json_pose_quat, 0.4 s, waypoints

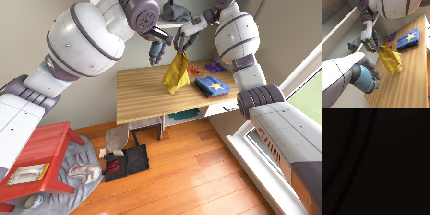R 878 -103 1139, 29 33 -90, -36 91 22, 0, tips 20 43 154, 29 59 154, 5 58 153. L 729 30 1144, 29 23 -93, -87 47 -16, 3, tips 20 -47 152, 31 -68 155, 6 -73 154. Base. Head 0 46. Camera 229 -1 1351, 69 0 -72, 0 -100 0
{"right": {"position": [0.878, -0.103, 1.139], "rotation": [0.174, -0.161, 0.961, 0.142], "gripper": 0.000, "thumb": [0.020, 0.043, 0.154], "index": [0.029, 0.059, 0.154], "middle": [0.005, 0.058, 0.153]}, "left": {"position": [0.729, 0.030, 1.144], "rotation": [0.187, -0.513, 0.838, 0.020], "gripper": 0.003, "thumb": [0.020, -0.047, 0.152], "index": [0.031, -0.068, 0.155], "middle": [0.006, -0.073, 0.154]}, "base": [0.000, 0.000, 0.000], "head": [0.000, 0.804]}

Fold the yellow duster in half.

{"right": {"position": [0.876, -0.101, 1.160], "rotation": [0.174, -0.162, 0.961, 0.141], "thumb": [0.025, 0.076, 0.141], "index": [0.028, 0.041, 0.145], "middle": [0.007, 0.050, 0.149]}, "left": {"position": [0.726, 0.031, 1.144], "rotation": [0.212, -0.455, 0.863, -0.050], "gripper": 0.060, "thumb": [0.021, -0.018, 0.153], "index": [0.030, -0.098, 0.154], "middle": [0.006, -0.098, 0.154]}, "head": [0.001, 0.804]}
